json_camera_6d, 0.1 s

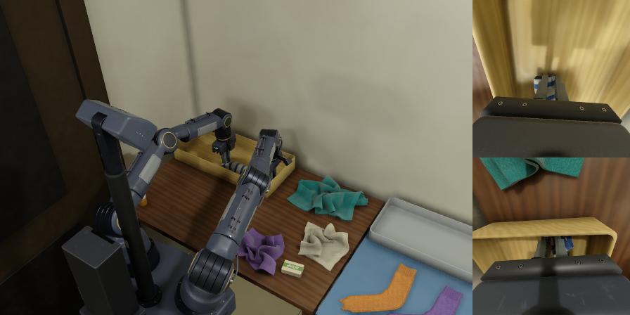R 148 88 2030, 10 73 68, -57 60 -56, 13. L -44 10 2141, 7 76 64, 57 -56 60, 13. Base. Camera 1376, -5 -78 -63
{"right": {"position": [0.148, 0.088, 2.030], "rotation": [0.818, 0.327, -0.472, -0.566, 0.602, -0.563], "gripper": 0.013}, "left": {"position": [-0.044, 0.010, 2.141], "rotation": [-0.818, -0.323, 0.475, 0.570, -0.560, 0.601], "gripper": 0.013}, "base": [0.000, 0.000, 0.000]}

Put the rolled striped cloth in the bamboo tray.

{"right": {"position": [0.148, 0.081, 2.024], "rotation": [0.818, 0.327, -0.473, -0.565, 0.611, -0.555], "gripper": 0.013}, "left": {"position": [-0.045, 0.003, 2.136], "rotation": [-0.818, -0.322, 0.476, 0.569, -0.572, 0.591], "gripper": 0.013}, "base": [0.000, 0.000, 0.000]}
